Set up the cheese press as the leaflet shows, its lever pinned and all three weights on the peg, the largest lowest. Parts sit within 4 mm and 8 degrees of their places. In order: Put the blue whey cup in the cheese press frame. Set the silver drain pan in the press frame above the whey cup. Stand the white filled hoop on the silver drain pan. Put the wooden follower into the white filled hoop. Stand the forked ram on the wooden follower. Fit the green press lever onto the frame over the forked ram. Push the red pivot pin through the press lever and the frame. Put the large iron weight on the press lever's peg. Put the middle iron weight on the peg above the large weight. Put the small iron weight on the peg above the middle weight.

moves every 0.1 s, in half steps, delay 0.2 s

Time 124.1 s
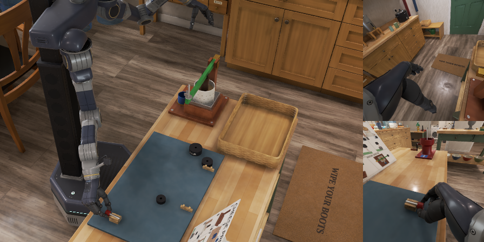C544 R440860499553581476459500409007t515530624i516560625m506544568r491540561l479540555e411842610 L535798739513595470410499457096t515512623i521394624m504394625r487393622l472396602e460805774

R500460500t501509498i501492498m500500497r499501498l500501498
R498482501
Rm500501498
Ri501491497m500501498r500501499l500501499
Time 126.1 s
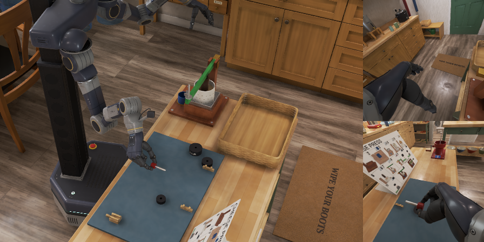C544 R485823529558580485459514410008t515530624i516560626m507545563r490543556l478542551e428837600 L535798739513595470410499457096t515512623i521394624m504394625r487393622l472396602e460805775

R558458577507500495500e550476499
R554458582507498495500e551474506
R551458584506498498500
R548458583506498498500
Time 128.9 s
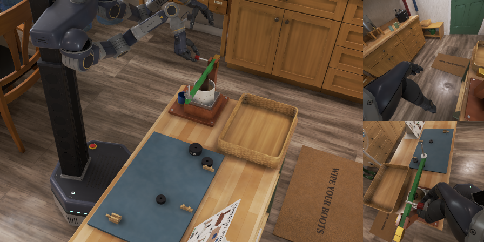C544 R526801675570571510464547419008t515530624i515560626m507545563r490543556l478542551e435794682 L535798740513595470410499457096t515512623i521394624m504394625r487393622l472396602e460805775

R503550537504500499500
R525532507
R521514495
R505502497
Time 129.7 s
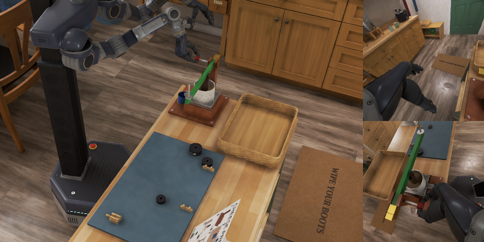C544 R528814690571569513465550421008t515530624i515560626m507545563r490543556l478542551e434796682 L535798740513595470410499457096t515512623i521394624m504394625r487393622l472396602e460805774

hold
hold
hold
hold
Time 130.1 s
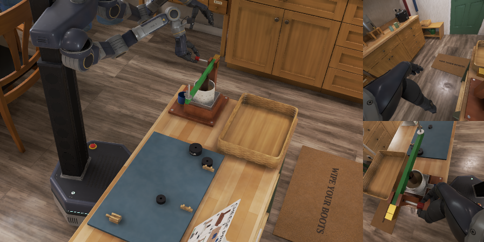C544 R528814690571569513465550421008t515530624i515560626m507545563r490543556l478542551e434796682 L535798740513595470410499457096t515512623i521394624m504394625r487393622l472396602e460805775

R497498495
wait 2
R497498499
hold
R501498497499498498500
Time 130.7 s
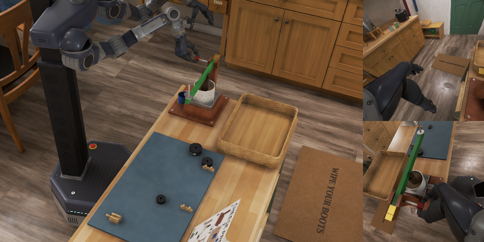C544 R528814689571569513465550421008t515530624i515560626m507545563r490543556l478542551e434796682 L535798740513595470410499457096t515512623i521394624m504394625r487393622l472396602e460805775

R505500494499498496500
R506500491
R505498494
R504498495
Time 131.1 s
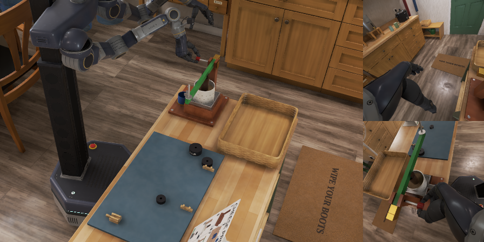C544 R529814689572568513467550420008t515530624i515560626m507545563r490543556l478542551e434796682 L535798740513595470410499457096t515512623i521394624m504394625r487393622l472396602e460805775

R502500496
R502500496
R502498496
hold
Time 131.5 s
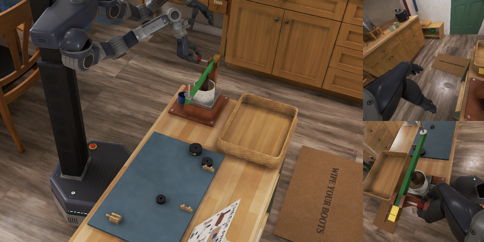C544 R530814688572568513467550420008t515530624i515560626m507545563r490543556l478542551e435796681 L535798740513595470410499457096t515512623i521394624m504394625r487393622l472396602e460805775

hold
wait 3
R505500494t502514496i502487496m500500501r500500501
R516500489499500498500t502517494i503483494
R524498486t502517494
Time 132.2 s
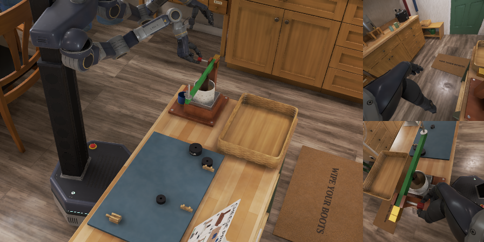C544 R531814688572568513467550420008t515530624i515561626m507545563r490543556l478542551e435796681 L535798740513595470410499457096t515512623i521394624m504394625r487393622l472396602e460805775

R526498485t502518494i503482493r499500499
R526498485m500500499
R522498487
R513498491
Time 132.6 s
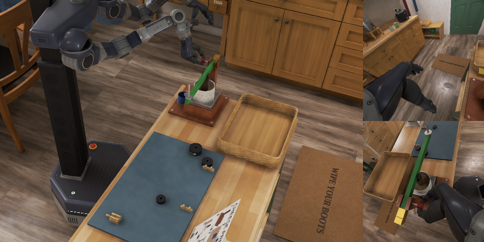C544 R536814685573568513467550420006t515531624i516560626m507545563r490543556l478542551e439795680 L535798740513595470410499457096t515512623i521394624m504394625r487393622l472396602e460805775

hold
hold
hold
hold
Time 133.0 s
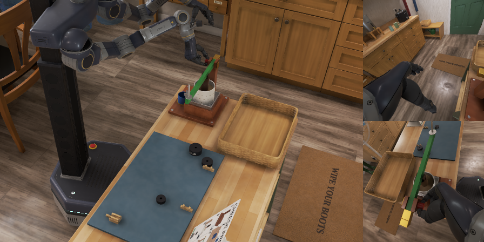C544 R539814684572568513467550420006t515531624i515560626m507545562r489543556l478542551e442794679 L535798740513595470410499457096t515512623i521394624m504394625r487393622l472396602e460805775

Rt501509498i501491498
Rt501500500i500499500
Rt500499500i500501500
Rt500498500i500502500
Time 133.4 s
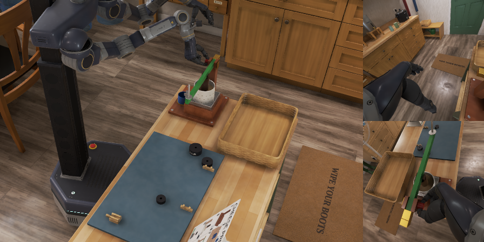C544 R539814684573568513467550420007t515531624i515560626m507545562r489543556l478542551e442794679 L535798740513595470410499457096t515512623i521394624m504394625r487393622l472396602e460805775

Rt500497499i499504499
Rt500493500i499510499m500500502r500499502l500499501
Rt500494500i500508499m500497504r501497503l501497503
Rt500497501i500505500m500500505r500498506l500499504
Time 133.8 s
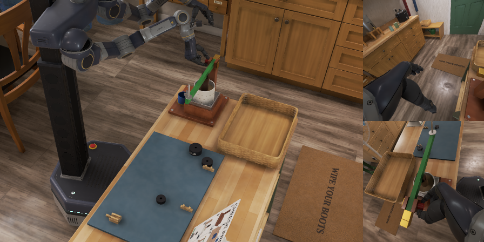C544 R539814684573568513467550420011t515528624i515563626m507545562r489543556l478542551e442794679 L535798740513595470410499457096t515512623i521394624m504394625r487393622l472396602e460805774

Ri500501500m500500506r500499504l500499503
Rt500501500m500500506l500501504
Rm500500502r500500502l501499504
Rm500500502r500500502l501499504
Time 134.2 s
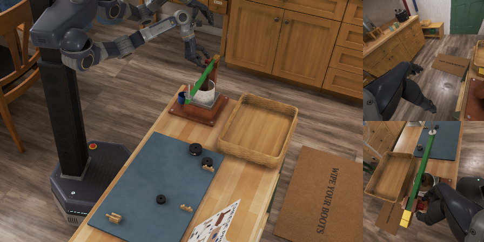C544 R539814684573568513467550420020t515523625i515571625m507544568r490540561l478540555e442794679 L535798740513595470410499457096t515512623i521394624m504394625r487393622l472396602e460805775

Rm500500502r500500502
Rr500500502
Rm499500502r500500502
R484494501t500490500i500509500r500500502
R459488507t500482500i500517500
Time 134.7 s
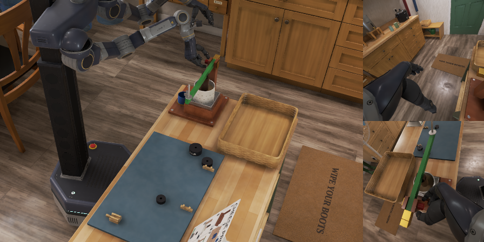C544 R539814684573568513467550420019t515524624i515571625m507543573r490540564l479539559e442794679 L535798740513595470410499457096t515512623i521394624m504394625r487393622l472396602e460805775

R450470498498498501500t500480500i500519500m500500501
R462446473496494501500e479498512
R484432445493490500500e497488507
R503432427491488501500
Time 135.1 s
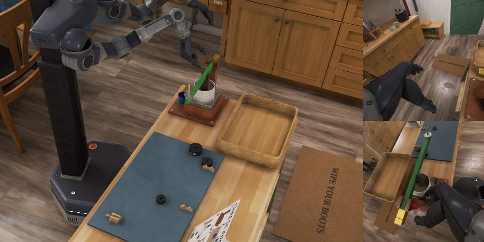C544 R533811685572568513468550419042t515508624i515587625m506543574r490540566l479539560e437796680 L535798740513595470410499457096t515512623i521394624m504394625r487393622l472396602e460805775

R514444412490486502500
R517460405490482502500
R515470399488482501500
R510474396486482500500
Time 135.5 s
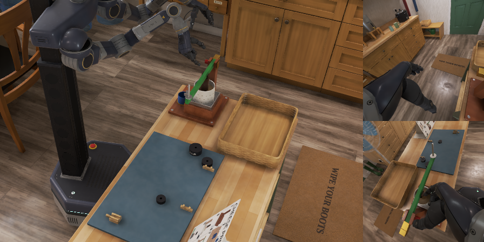C544 R532797670570570515475544414051t515501624i515592625m506543574r490540566l479539560e439794680 L535798740513595470410499457096t515512623i521394624m504394625r487393622l472396602e460805774

R506476396486482500500e525508480
R503476398487480499500
R500474398487480499500
R497470397487482499500
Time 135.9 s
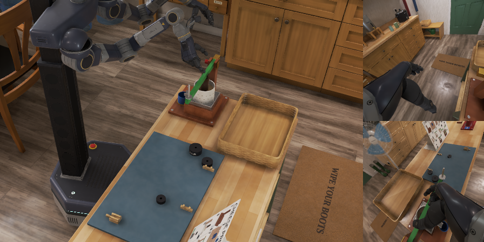C544 R535792648567572519488535407051t515501624i515592625m506543574r490540566l479539560e445796675 L535798740513595470410499457096t515512623i521394624m504394625r487393622l472396602e460805775

R493476398484480499500
R485492398483478497500
R479504396485478496500e522516468
R476508395485478496500
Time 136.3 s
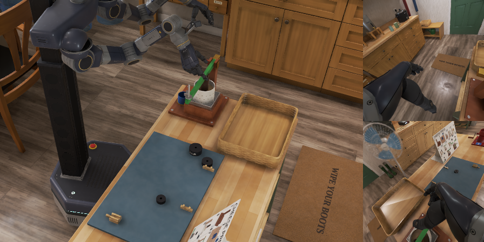C544 R535786626564574521502526403051t515501624i515592625m506543574r490540566l479539560e452797669 L535798740513595470410499457096t515512623i521394624m504394625r487393622l472396602e460805775

R472516400485476496500
R469526407485476496500
R472548425487480495500
R479576452491486497500
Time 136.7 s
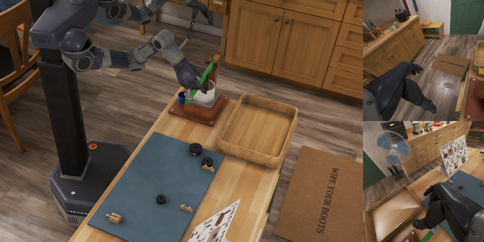C544 R530788604562574524520515403051t515501624i515592625m506543574r490540566l479539560e457801661 L535798740513595470410499457096t515512623i521394624m504394625r487393622l472396602e460805775

R484594470493492497500
R484600477496494498500e445568487
R485602479498494497500e439562486
R486600480496494498500
